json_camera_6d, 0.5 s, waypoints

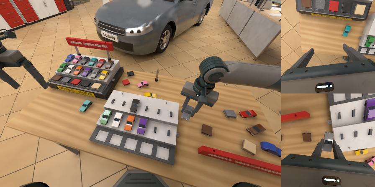R 240 94 558, 0 66 75, -84 -40 36, 37. L -519 -38 516, 0 67 75, 100 0 0, 128. Base. Head 0 48. Camera 598, 0 -67 -74
{"right": {"position": [0.240, 0.094, 0.558], "rotation": [-0.543, 0.628, -0.557, -0.840, -0.404, 0.362], "gripper": 0.037}, "left": {"position": [-0.519, -0.038, 0.516], "rotation": [0.000, -0.747, 0.665, 1.000, 0.000, -0.001], "gripper": 0.128}, "base": [0.000, 0.000, 0.000], "head": [0.001, 0.837]}

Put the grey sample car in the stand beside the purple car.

{"right": {"position": [0.092, 0.129, 0.516], "rotation": [-0.287, 0.712, -0.641, -0.958, -0.214, 0.190], "gripper": 0.000}, "left": {"position": [-0.520, -0.037, 0.516], "rotation": [0.001, -0.747, 0.665, 1.000, -0.001, -0.002], "gripper": 0.128}, "base": [0.000, 0.000, 0.000], "head": [-0.002, 0.837]}
